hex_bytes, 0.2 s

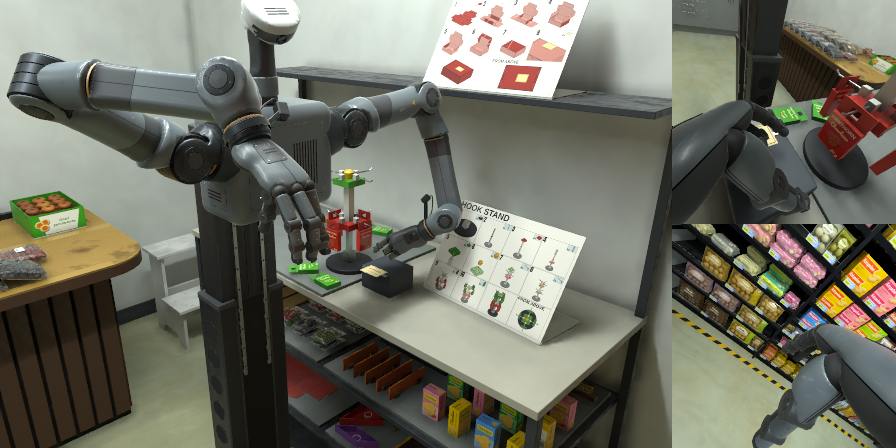R -68 286 717, 0 100 0, 67 0 -74, 96, tips 17 -13 122, 29 106 123, 6 107 125, -18 107 121. L 159 679 1594, -29 67 69, 87 -13 48, 51, tips 17 0 124, 28 -92 125, 6 -44 75, -13 -40 66. Base. Camera 806, 0 35 94, 100 1 0

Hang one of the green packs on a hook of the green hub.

8008008008008008000008008008008008008008008008008008008007618CF75557C832A73771800800800800800800800800800800800800800800800
